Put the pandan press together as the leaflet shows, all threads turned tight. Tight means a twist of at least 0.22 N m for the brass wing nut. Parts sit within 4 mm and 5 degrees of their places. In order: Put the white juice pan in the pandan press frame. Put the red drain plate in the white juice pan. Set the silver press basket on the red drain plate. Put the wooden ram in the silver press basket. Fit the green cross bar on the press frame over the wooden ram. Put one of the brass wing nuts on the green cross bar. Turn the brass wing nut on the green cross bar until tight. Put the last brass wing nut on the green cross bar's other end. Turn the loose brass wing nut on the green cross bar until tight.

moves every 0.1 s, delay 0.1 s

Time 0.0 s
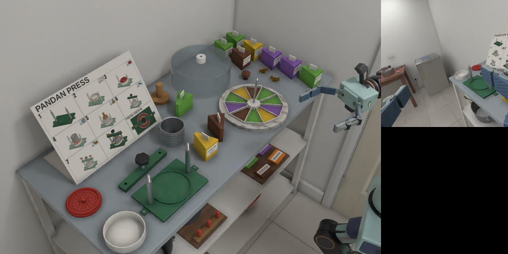C544 R589691462412507454454502589138e685645425

hold
R491504496501501499500
R477510489502502497500
R464515483502502495500
R457518480503503494500
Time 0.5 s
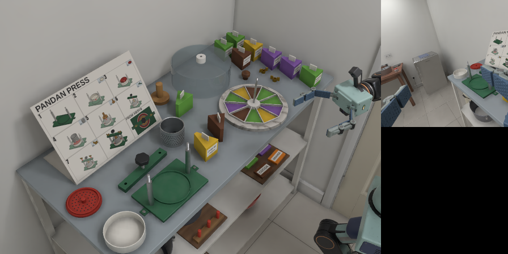C544 R582694459411510455455502589138e686645424

R455519479503504494500
R454519478503504493500
R455520479503504493500
R454520479504504494460
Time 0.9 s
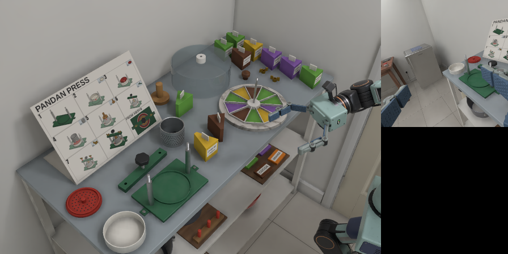C544 R562702449411521460459502591138e683644427

R454519478504504494460
R454519479503504493460
R453519479503504493460
R454519479503504494460
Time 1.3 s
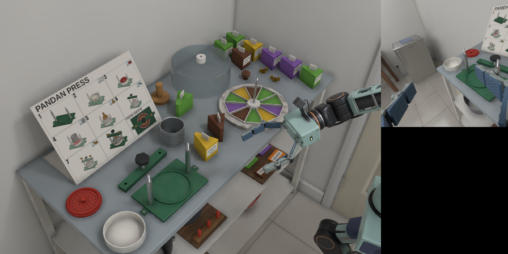C544 R541710440411531466464502593115e672641432

R454519478503503494460
R454519478503503494460
R454519479502504494460
R454519479502504494472
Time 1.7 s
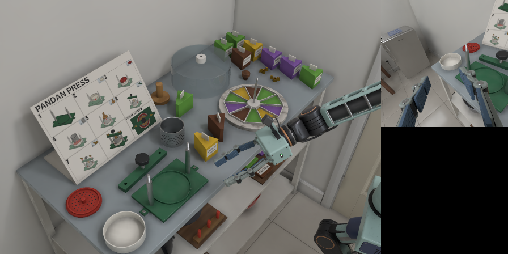C544 R521718430413541471469501595057e656640437

R453518479502503494500
R452519478503503493500
R453519478502503494500
R453518478501503496500
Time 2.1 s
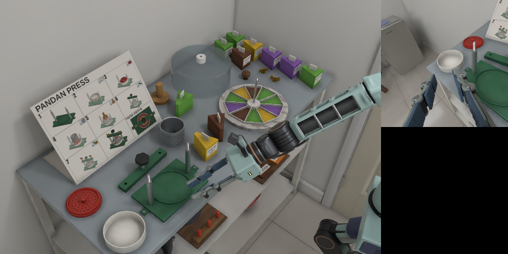C544 R500727420417551477473501596036e635644439

R453518479501502498500
R453518479
R452518479
R452519479
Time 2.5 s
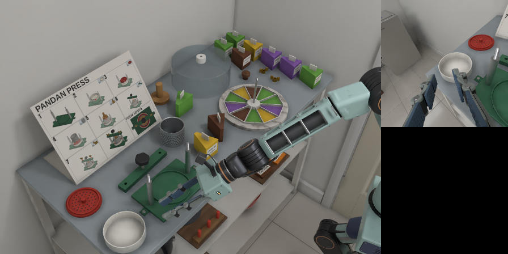C544 R480735410418554479476501597036e615652438

R454520479
R454521480
R461522484
R472524490
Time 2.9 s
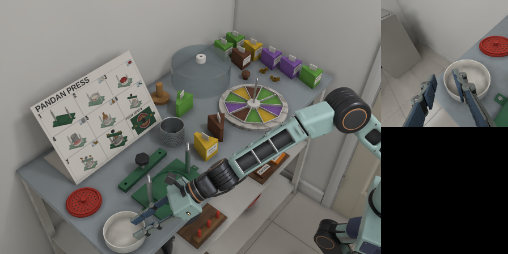C544 R461745401418554479476501597036e597667436

R484518494
R493508497
hold
hold
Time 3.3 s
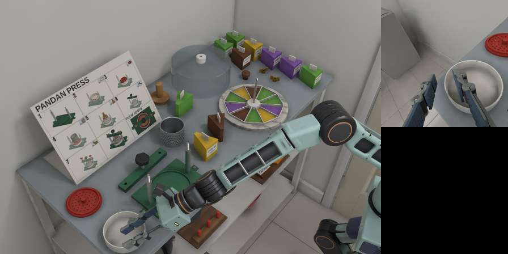C544 R455751399418553479476501597036e589675433

hold
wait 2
R499499501
hold
R500500501
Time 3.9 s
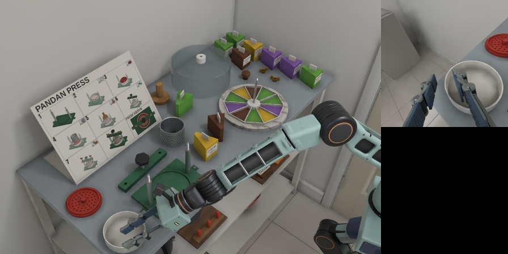C544 R455750399418553479476500597036e589675433

hold
hold
R498504496
R497509493
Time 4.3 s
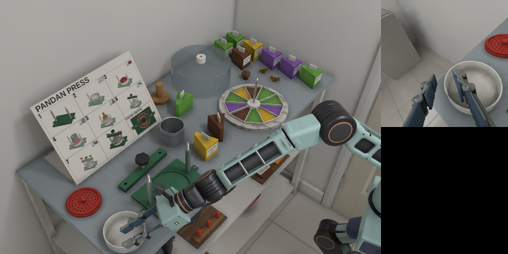C544 R455750399418553479476500597036e589675433

R497513495
R497514498
R497516500
R497515499500500500492
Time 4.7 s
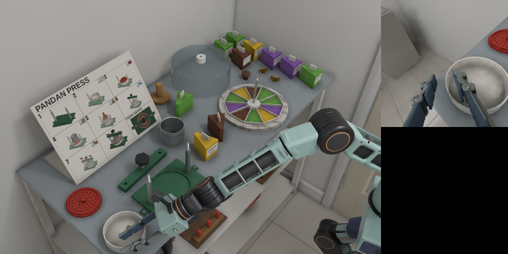C544 R453757397418553479476501597036e587679427

R498511499
R499507500
R500504500
hold
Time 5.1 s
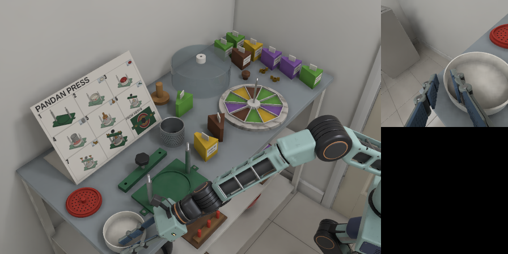C544 R453761396418553479475500597028e586681425

hold
hold
R500500500500500500472
hold
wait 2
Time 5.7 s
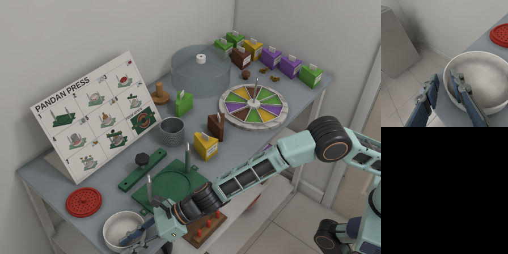C544 R453761397418553479475500597023e586681425

hold
hold
hold
hold
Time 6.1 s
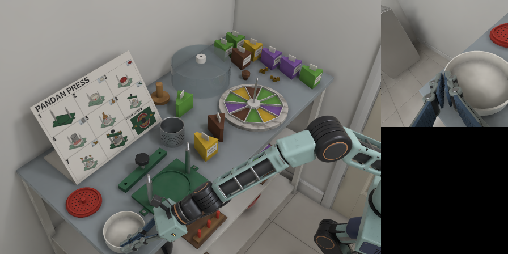C544 R453761397418553479475501597003e586681425

hold
hold
R501485499500502500500
R505472497501503500500
R517470489501505500500
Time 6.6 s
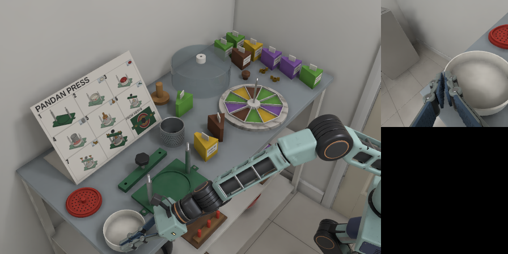C544 R453757396418553480477501597003e587680425

R528477484500507500500
R536482486501508500500
R541485494501509500500
R541490510500509500500
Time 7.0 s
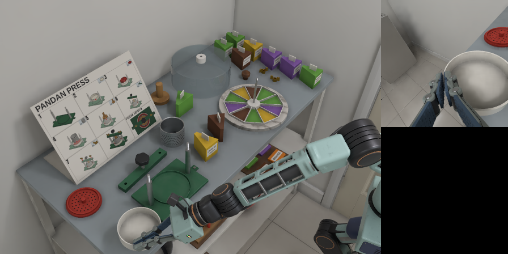C544 R466748391416554489487501599003e599670410

R539493524500509500500
R535496536501509500500
R530498540501509500500
R525499544501510500500e518498485
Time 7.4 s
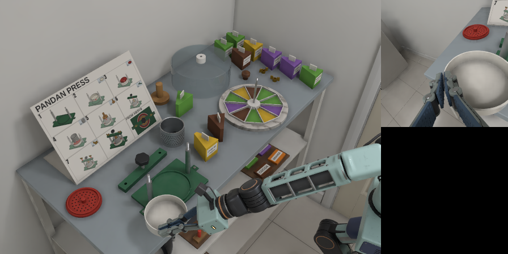C544 R483746402416554499500501600003e615663396

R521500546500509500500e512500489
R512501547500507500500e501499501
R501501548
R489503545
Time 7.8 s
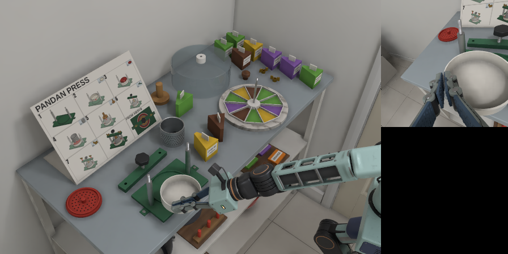C544 R489746422416553508511501599003e620662393

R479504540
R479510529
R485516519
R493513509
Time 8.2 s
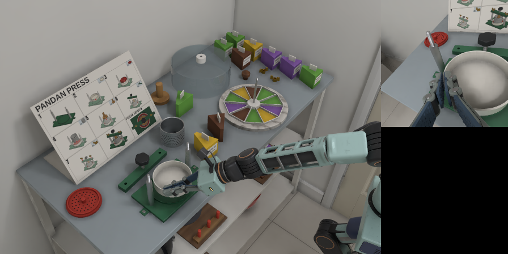C544 R481749438416554508511501599003e610664403

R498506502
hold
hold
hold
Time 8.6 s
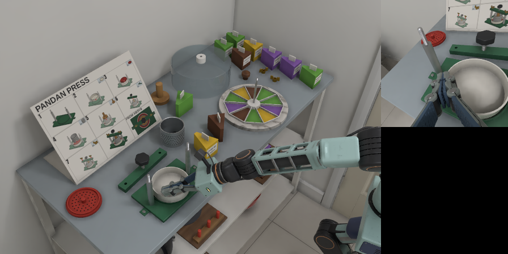C544 R480752439416553509511501599000e606667402

hold
hold
R500500500500500500528
hold
hold
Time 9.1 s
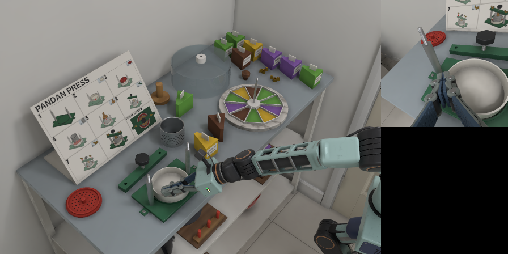C544 R480752439416553509511501599002e606667402

hold
hold
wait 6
R500500499
hold
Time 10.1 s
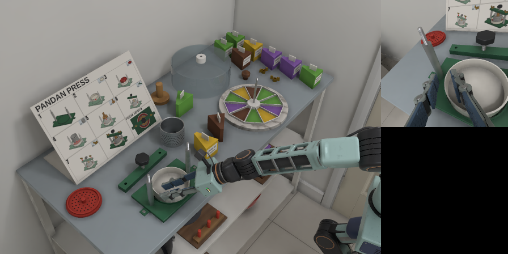C544 R480752439416553509511501599028e606667402

hold
hold
R500503499
R500507498
R500511498500500501500
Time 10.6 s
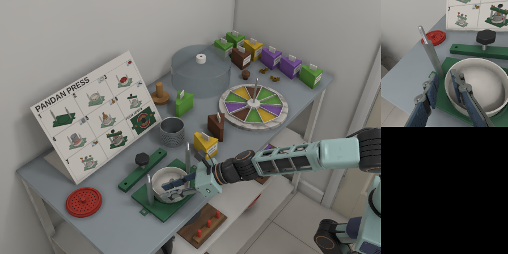C544 R480753438416553509511501599028e606667402

R500512500
R500510500
R500506501
R500503500
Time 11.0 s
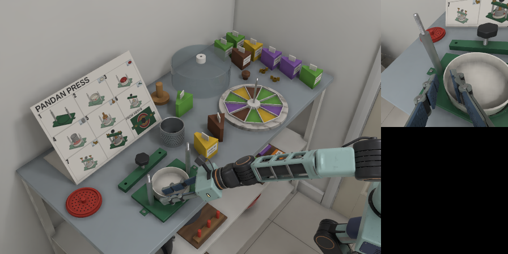C544 R480758438416553509511501599028e604671398

hold
hold
R500500500500500500472
hold
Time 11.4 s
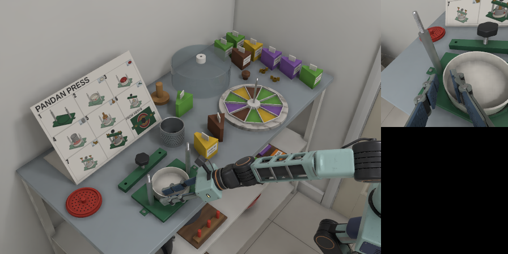C544 R480758438415553509511501599028e603672398

hold
hold
hold
hold
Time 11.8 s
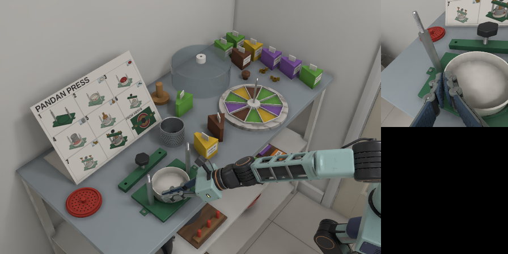C544 R480758438415553509511501599003e603672398

hold
hold
R500489500
R499480501501499499500
R499483501
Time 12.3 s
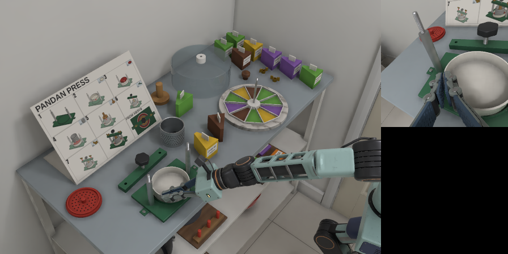C544 R480757438415553509511501599003e604671398

hold
R500499500
hold
R501500500
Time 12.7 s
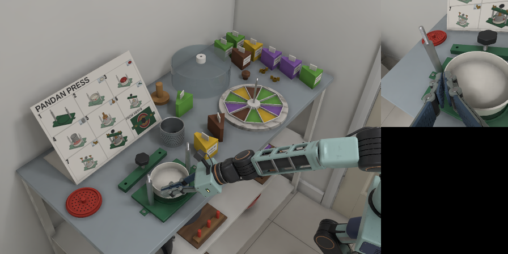C544 R480752439416553508510501599003e606667402

R501505500499500501500
R501510500
R501510500
R500508499
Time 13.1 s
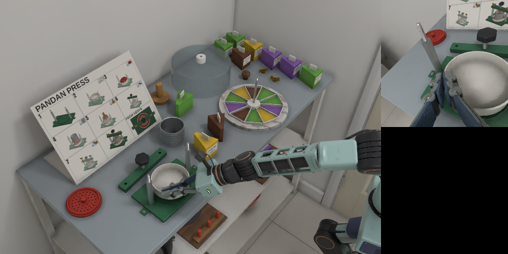C544 R480755439415553507510502599003e605669401

R500506500
R500505500
hold
hold
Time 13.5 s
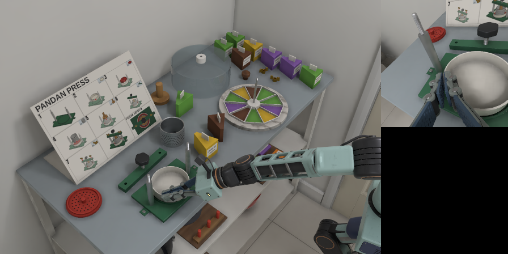C544 R480758438415553507510502599003e603671399

R501500501
hold
R500500500500500500514
hold
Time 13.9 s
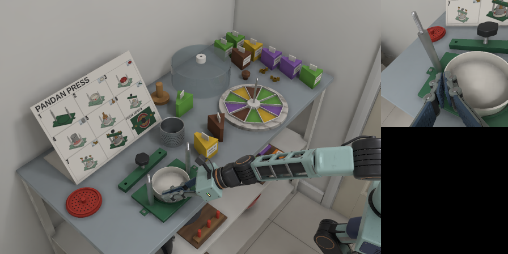C544 R481758438415553507510502599003e603671399

R500500500
hold
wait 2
R500499500
R500495500e500495499
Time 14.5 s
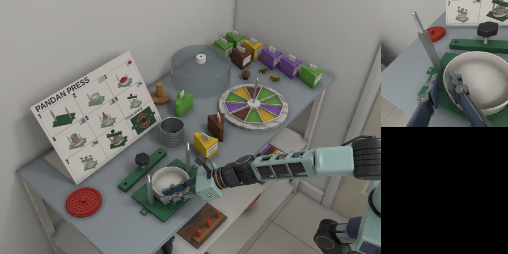C544 R480758438415553507510502599020e603671399

R500488500e499489499
R500482500e499483499
R500478500e500479501
R500474500e502475503
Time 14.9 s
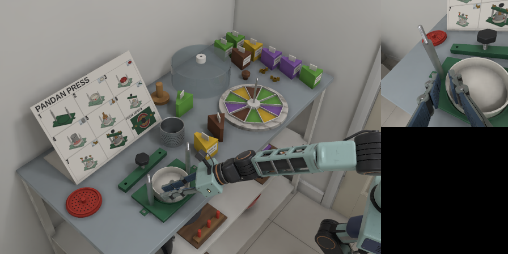C544 R480752438415553507510502599020e603667399

R500474501e502475503
R500478500e500478501
R500481500e499480499
R500479500e500479500
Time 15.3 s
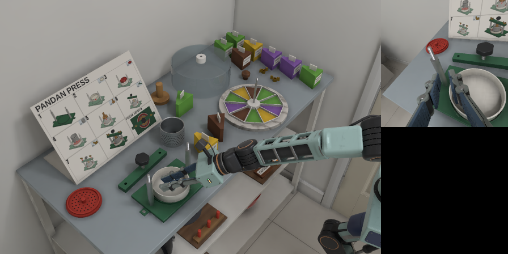C544 R480741439415553507510502599020e604656400

R500479500e500480500
R500480500e500480500
R500481499e500481500
R500480500e500480500
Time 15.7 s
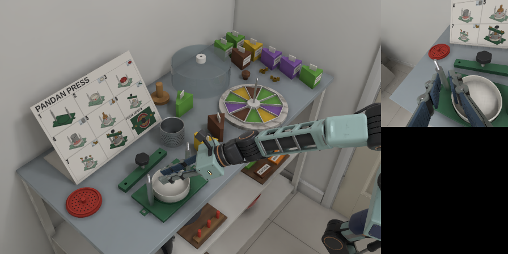C544 R480731438415553507510502599020e604645400

R500481500e499481499
R500480500e500480500
R500480500e500480500
R500480500e500480500
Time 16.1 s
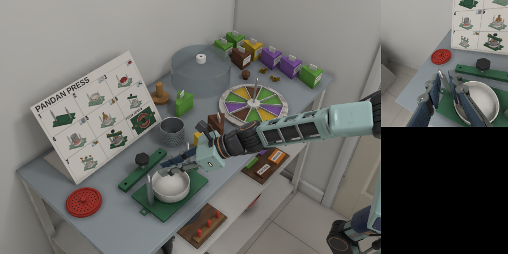C544 R480723438415553507510502599020e604638399

R500482500e499482499
R500486500e497485497
R500490500e497489497
hold
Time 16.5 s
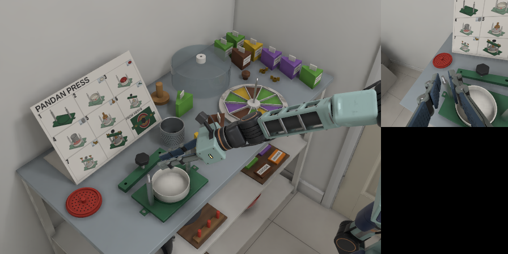C544 R480716438415553507510502599020e603630399

hold
hold
hold
hold
B502501500
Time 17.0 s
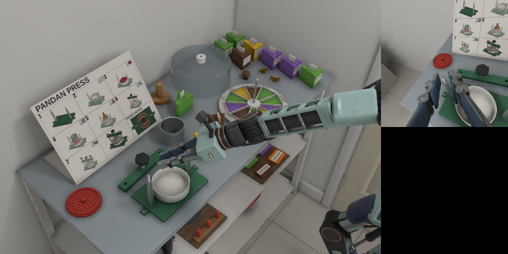C544 R480715438415553507510502599020e603629399

B510504500
B523510500
B536517500
B545521500
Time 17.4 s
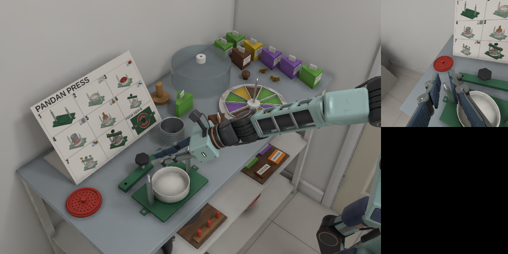C544 R474715439415553507510502599020e598629399

B550523500
B549522501
B544520501
B534515500
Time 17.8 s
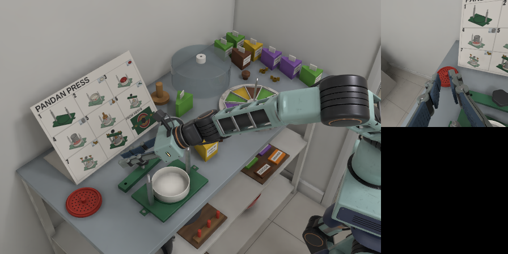C544 R447716439416553507510502600020e570629400

R501499500 B520509500
hold
hold
hold
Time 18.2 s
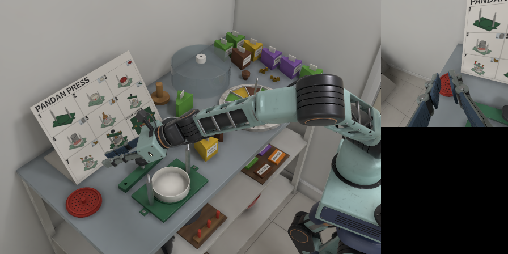C544 R441716440416553507510502599020e564629400

hold
hold
hold
R491511502500495500500
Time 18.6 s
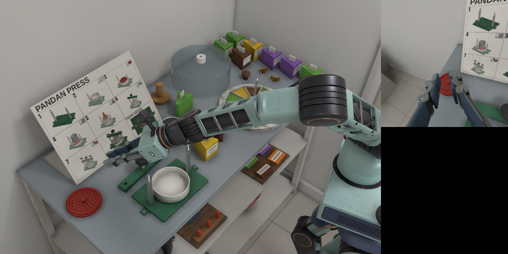C544 R442715440415553507510502600020e565629400

R481523504500490499530
R471530506500486499500
R467530506500484499500
R468533506501483499500e463538530
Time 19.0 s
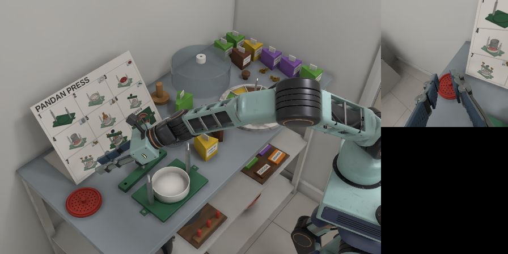C544 R432725441416554494494501600032e555636406

R472536506501483499500e466543529
R479540503500484499500e471544529
R484540502500485500500e476543528
R487535499500488500500e482538523
